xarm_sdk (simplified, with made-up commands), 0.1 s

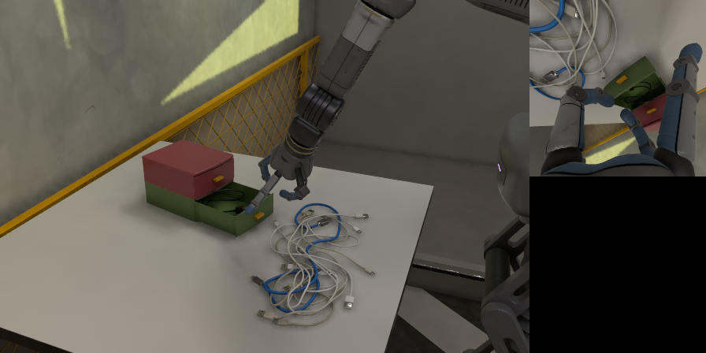R 525 24 101, 42 -23 -88, 87 -17 46, 16, tips 0 -15 111, 93 0 111, 0 14 111, -96 0 109. Camera 197 925 579, 33 -84 -42, -93 -37 0
arm.set_servo_cartesian([525.0, 23.6, 101.2, 152.3, 7.3, 75.1])
arm.set_gripper_position(107)
arm.move_thumb(0.0, -14.8, 111.4)
arm.move_index(93.2, 0.0, 111.2)
arm.move_middle(0.0, 14.4, 110.8)
arm.move_ring(-96.0, 0.0, 108.5)

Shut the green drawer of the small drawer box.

arm.set_servo_cartesian([514.3, 26.4, 97.1, 152.5, 8.5, 75.4])
arm.set_gripper_position(108)
arm.move_thumb(0.0, -14.7, 110.7)
arm.move_index(96.5, 0.0, 108.0)
arm.move_middle(0.0, 14.8, 110.7)
arm.move_ring(-96.3, 0.0, 108.3)
